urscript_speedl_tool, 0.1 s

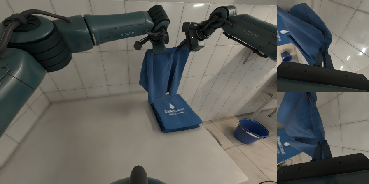R 222 125 574, -32 64 70, -18 -77 61, 7. L 99 126 537, 20 59 78, -17 -76 62, 6. Base. Head 0 36. Camera 1403, 0 59 81, 100 0 0

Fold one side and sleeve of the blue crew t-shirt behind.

speedl(in_tool([0.000, 0.000, 0.000, 0.00, 0.00, 0.00]), a=5) # right
rq_move(238) # right
speedl(in_tool([0.000, 0.000, 0.000, 0.00, 0.00, 0.00]), a=5) # left
rq_move(244) # left
set_base([0.000, 0.000, 0.00])
set_head([0.00, 0.00])
